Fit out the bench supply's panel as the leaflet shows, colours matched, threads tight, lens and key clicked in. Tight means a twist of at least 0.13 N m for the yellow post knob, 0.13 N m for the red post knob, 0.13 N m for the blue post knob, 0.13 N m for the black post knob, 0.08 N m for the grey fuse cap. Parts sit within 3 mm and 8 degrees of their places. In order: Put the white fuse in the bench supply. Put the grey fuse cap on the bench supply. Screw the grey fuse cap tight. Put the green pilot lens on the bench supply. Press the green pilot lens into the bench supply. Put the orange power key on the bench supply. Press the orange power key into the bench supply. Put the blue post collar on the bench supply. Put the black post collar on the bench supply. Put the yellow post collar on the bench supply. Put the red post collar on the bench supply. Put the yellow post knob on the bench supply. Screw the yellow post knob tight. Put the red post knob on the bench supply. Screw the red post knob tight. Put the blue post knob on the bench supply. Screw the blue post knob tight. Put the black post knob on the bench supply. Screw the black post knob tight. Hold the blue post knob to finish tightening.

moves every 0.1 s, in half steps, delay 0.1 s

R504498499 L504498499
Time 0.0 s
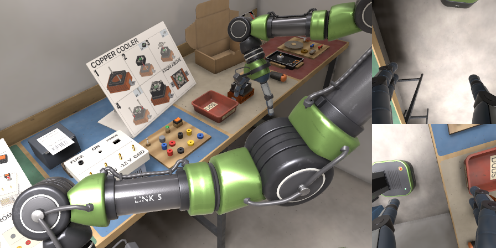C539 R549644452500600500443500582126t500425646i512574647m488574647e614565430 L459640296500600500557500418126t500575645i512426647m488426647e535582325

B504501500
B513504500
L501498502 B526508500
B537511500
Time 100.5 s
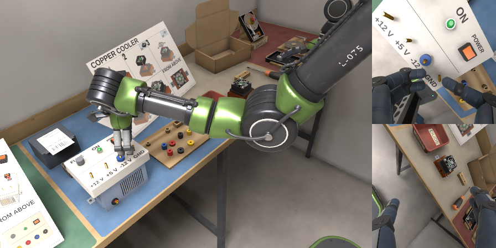C539 R587633476455581538479449583126t500425646i512574647m488574647e671604416 L456640403499600496495504600025t500522629i512479630m488479631e542593363

L611530589504498499500
L611540589504496499500
L605558583
L595576576504496500500
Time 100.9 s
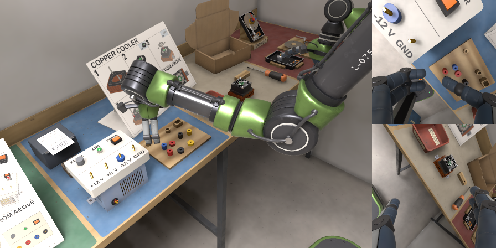C539 R587633476455581538479449583126t500425646i512574647m488574647e671604416 L471644415499600497494503600025t500522629i512479630m488479631e551597364

L576588560
L556592542504498500500
L534582525504498499500
L520568511
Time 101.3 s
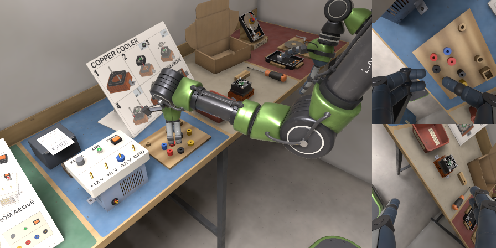C539 R587633476455581538479449583126t500425646i512574647m488574647e671604416 L483657426499600499493501600025t500522629i512479630m488479631e559600364

L510546504
hold
hold
L502500499
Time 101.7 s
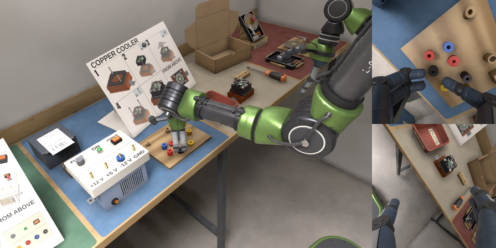C539 R587633476455581538479449583126t500425646i512574647m488574647e671604416 L486666427500600500492500600025t500522629i512479630m488479631e560600364

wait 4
L500498500
hold
L500498500
hold
hold
L502508499
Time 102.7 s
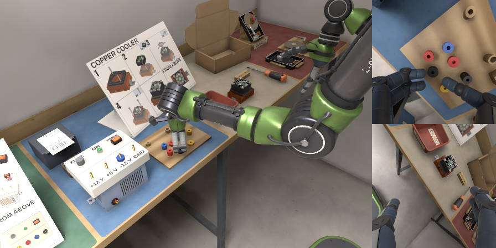C539 R587633476455581538479449583126t500425646i512574647m488574647e671604416 L485666427500600500492500600025t500522629i512479630m488479631e560600364

L502516499
L504526499
L504530499
L504528499
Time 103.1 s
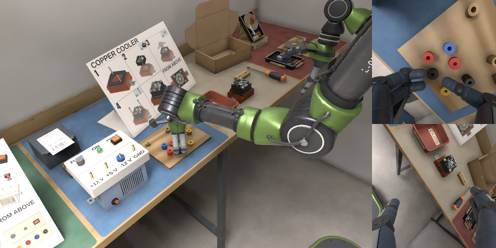C539 R587633476455581538479449583126t500425646i512574647m488574647e671604416 L485669427500600500492500600025t500522629i512479630m488479631e560600365

L501524497
L501518497
L501514497
hold
